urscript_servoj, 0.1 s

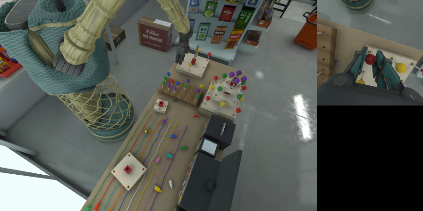R joints 138 -5 20 104 -13 -37 60, 705 -4 917, -3 3 -100, 53 85 1, 25. Torso joints 603. Base. Camera 456 -845 1704, 6 51 -86, 100 -9 2
servoj([2.4127, -0.0840, 0.3497, 1.8116, -0.2258, -0.6440, 1.0556])
rq_move(198)
set_torso([0.603])
set_base([0.000, 0.000, 0.0000])

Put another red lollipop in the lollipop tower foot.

rq_move(176)
set_base([0.000, 0.000, 0.0002])
